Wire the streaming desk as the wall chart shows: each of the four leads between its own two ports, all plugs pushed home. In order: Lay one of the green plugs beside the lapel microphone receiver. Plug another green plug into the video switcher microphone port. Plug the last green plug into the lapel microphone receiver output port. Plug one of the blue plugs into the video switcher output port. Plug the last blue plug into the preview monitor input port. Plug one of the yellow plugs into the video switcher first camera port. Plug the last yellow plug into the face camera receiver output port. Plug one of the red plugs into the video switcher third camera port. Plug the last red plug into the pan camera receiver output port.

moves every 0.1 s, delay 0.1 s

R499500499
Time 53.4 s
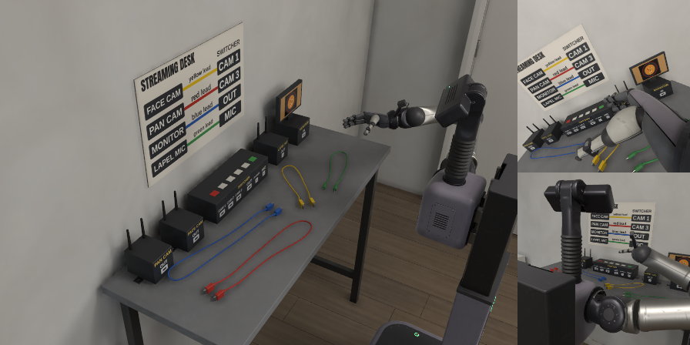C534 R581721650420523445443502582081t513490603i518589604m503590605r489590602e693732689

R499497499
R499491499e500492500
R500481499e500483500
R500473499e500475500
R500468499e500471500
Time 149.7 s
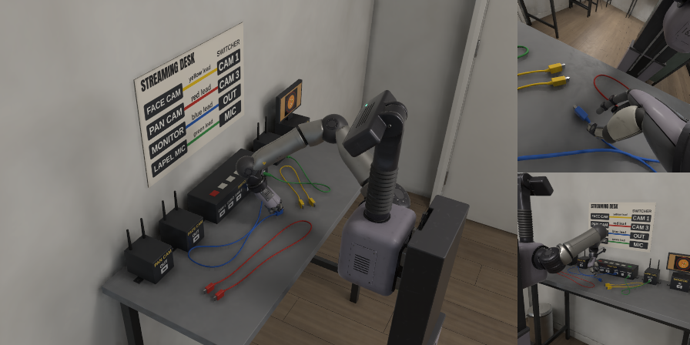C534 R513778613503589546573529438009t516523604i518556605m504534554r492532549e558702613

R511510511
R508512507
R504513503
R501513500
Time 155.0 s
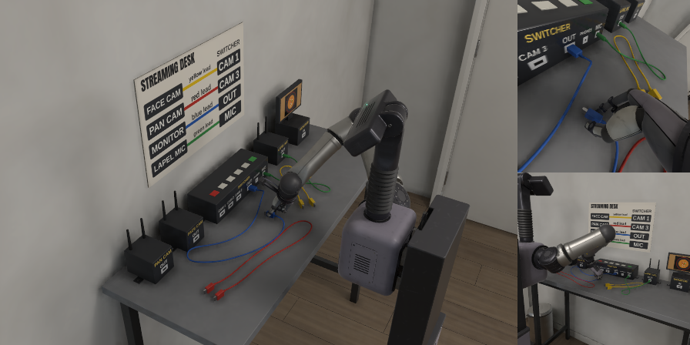C534 R512786614455589492542530586009t522522604i518554607m504534554r492532549e580701621

Rt496502500i501500499
Ri501499499
Rt499501500
Ri499500500
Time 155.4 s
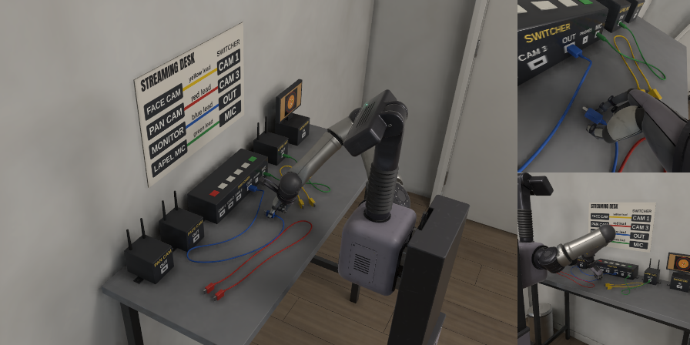C534 R512786614455589492542530586009t517523604i519554606m504534554r492532549e580701621

Ri499501500
hold
hold
R499491498502500499500
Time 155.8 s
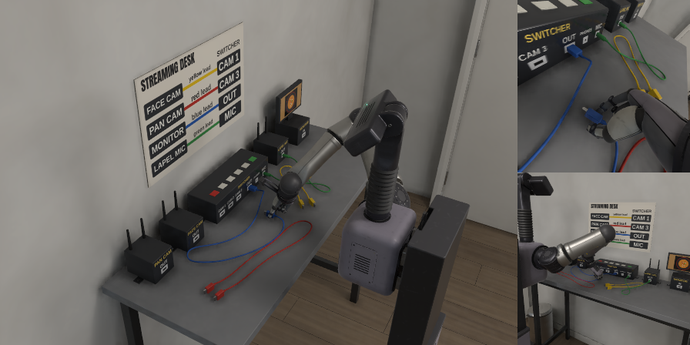C534 R512786614455589492542530586008t516523605i518554606m504534554r492532549e580701621

R499483497504502498500i500501499
R499482493509505494500i499501499
R499487490515509489500i499501500
R498493488519513485500
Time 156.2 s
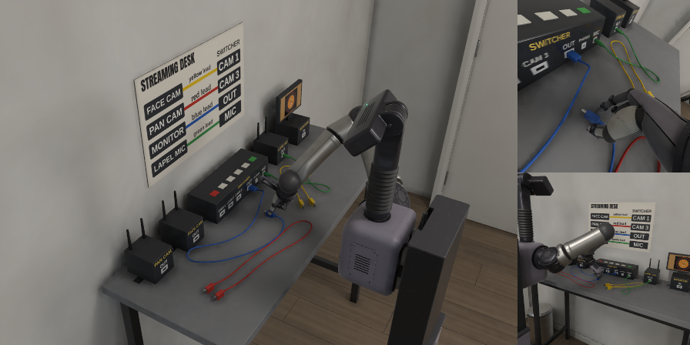C534 R512782613457590497545525586009t516523605i518555605m504534554r492532549e578698619

R497496487522514484500
R497497487523515484500
R497497486523514484500
R497498486523514483500
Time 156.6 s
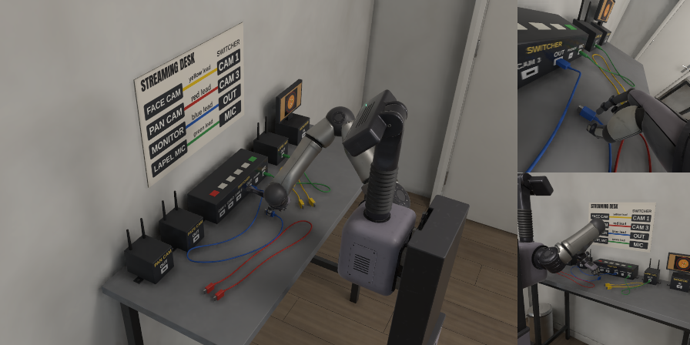C534 R512780610476594525560494580009t516523605i517556606m504534554r492532549e558694608

R497498487521513484500e452512455
R498499490515509489500e468508465
R499498495508505495500e484503480
R501499498
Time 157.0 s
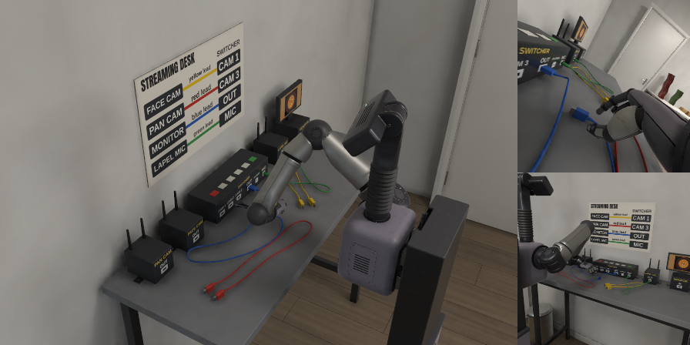C534 R512780607499587550567464564009t516523605i517556606m504534554r492532549e542698594

hold
hold
hold
Rt501506500i500504499
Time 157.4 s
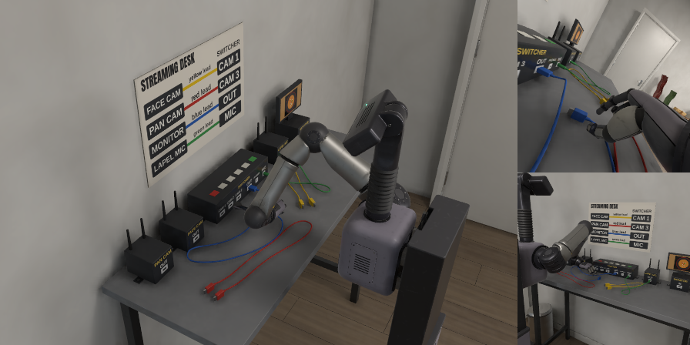C534 R512779607501586552568462562009t516523605i517556606m504534554r492532549e540698592

Rt502512498i500505500
Rt502513498i500506500
Rt502513497i500507500
Rt501509498i500506500
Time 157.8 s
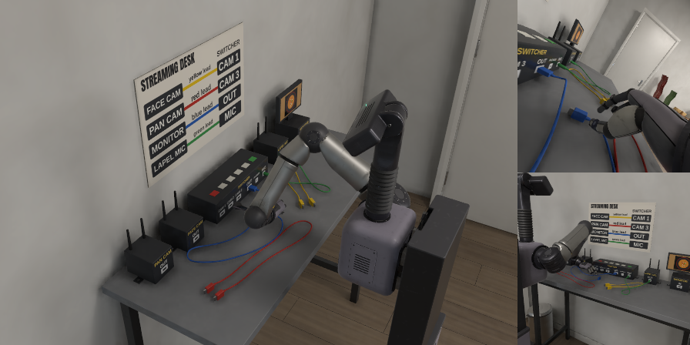C534 R512779607501586552568462563000t518535603i517561605m504534554r492532549e540698592

Ri500505500
hold
hold
hold
R502502503499492501500
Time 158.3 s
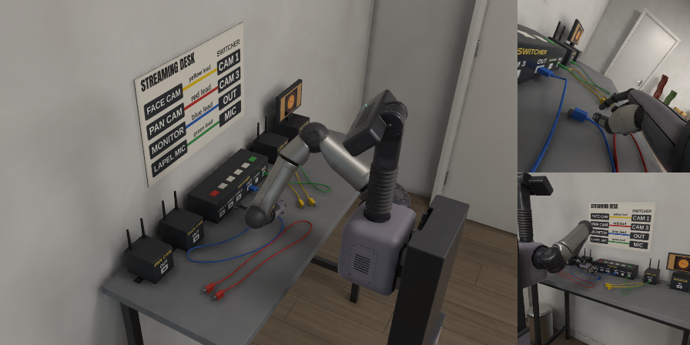C534 R512779607501586552568462563000t519542601i518567605m504534554r492532549e540698592

R505505506498485502500
R507508508497481502500
R507509508497481502500
R504512505498486501500
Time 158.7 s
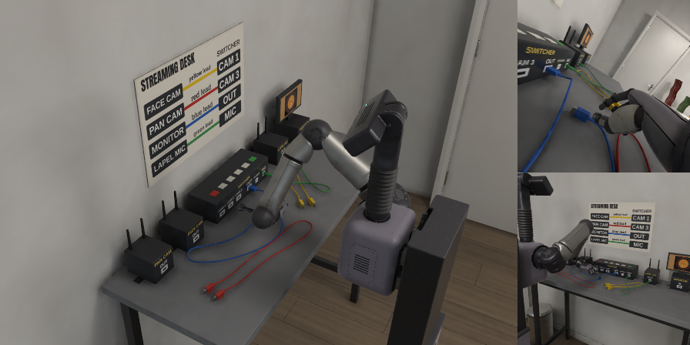C534 R513782609491587549557464574000t519542601i517567605m504534554r492532549e544695595

R502515502499492501500
R501514501
R501512502
R502507501
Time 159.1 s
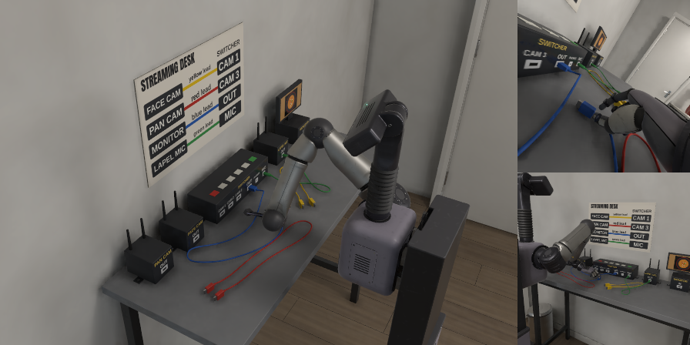C534 R514786610485587546550466580000t519542601i517567605m504534554r492532549e543697596

hold
hold
hold
Ri500494500
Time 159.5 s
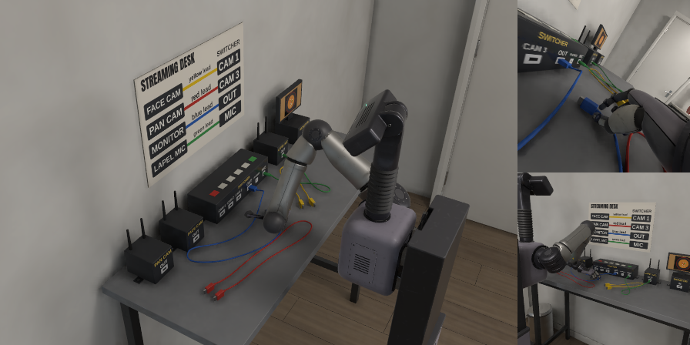C534 R514788611485587546550466580000t519542601i517567605m504534554r492532549e543698596

Ri501496501
Ri501496501
Ri500495500
Ri500493500
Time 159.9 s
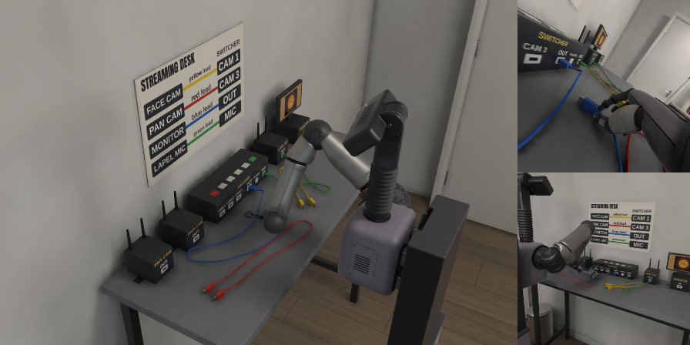C534 R514788611485587546550466580000t519542601i518562606m504534554r492532549e543698596

Ri500493499
Ri500493499
Rt500501499i499493498
hold
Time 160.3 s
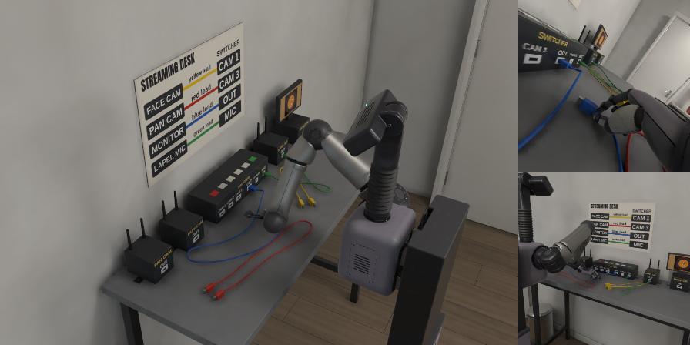C534 R514788611485587546550466580000t519541602i518557606m504534554r492532549e543698596

Rt500503498i499494499
Rt501505497
Rt501506497
Rt501508497
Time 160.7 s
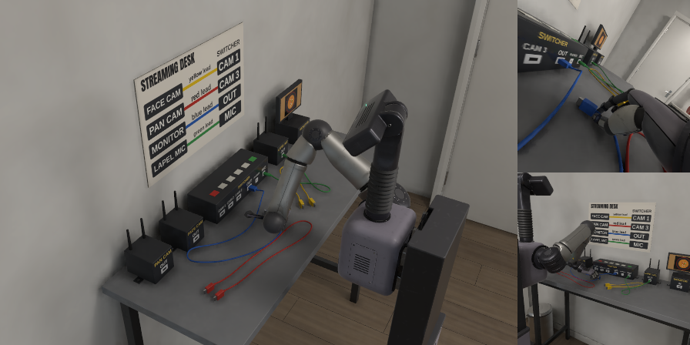C534 R514788611485587546550466580000t519541601i517556606m504534554r492532549e543698596

R500497500
R500487500
R500477501498500501500
R499474504493500504500
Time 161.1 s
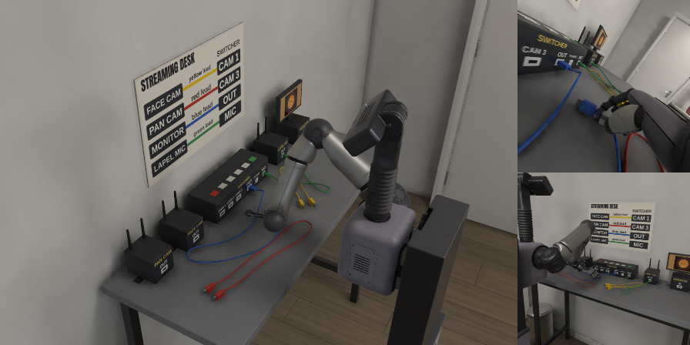C534 R514786611485587546550466580000t519542601i517556606m504534554r492532549e543697596

R498477508487500506500
R497482512482500509500
R497485514479500510500
R497486515478501511500
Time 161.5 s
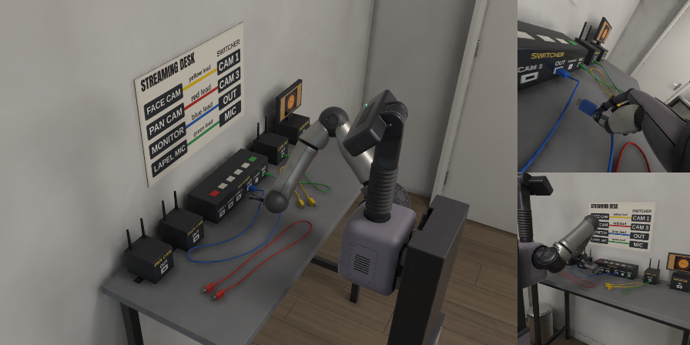C534 R513778613478592532552484584000t519542601i517556606m504534554r492532549e555690602

R497487515478501512500
R496488515478500512500
R496488515477500512500
R496488515477500512500
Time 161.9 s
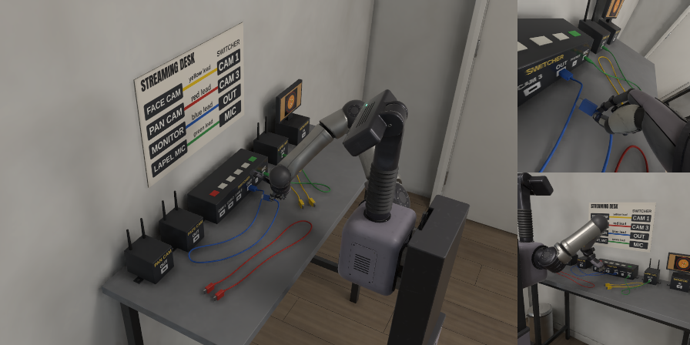C534 R512774618465593506553514584000t519542601i517557606m504534554r492532549e572690612

R497489514479500511500
R498492510486500508500
R499496504493500504500
hold
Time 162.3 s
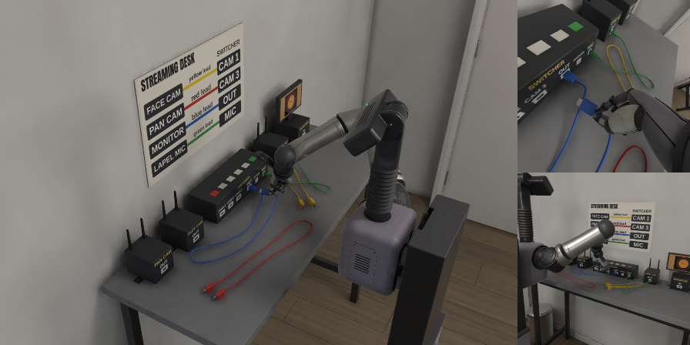C534 R510771622454587486550539578000t519542601i517557606m504534554r492532549e587695619

hold
hold
hold
B500495500
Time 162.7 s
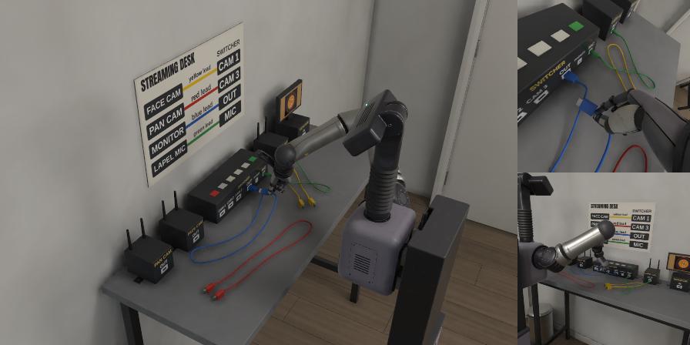C534 R510771622453587485549540577000t519542601i517557606m504534554r492532549e588696620

B500487500
B500477500
B500468500
B500460501
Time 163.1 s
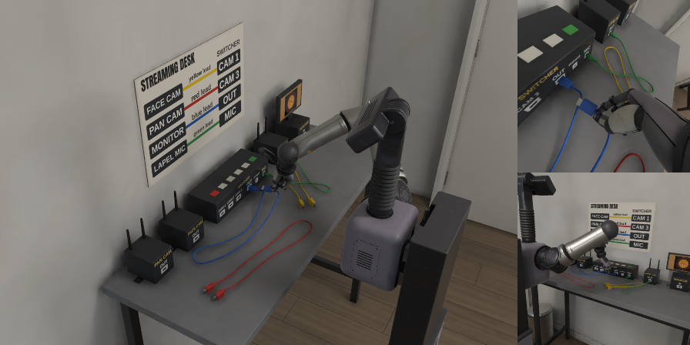C534 R514771628453587485550540577000t519542601i517557606m504534554r492532549e591696624

B500453501
B500447500
B500441500
B500437500
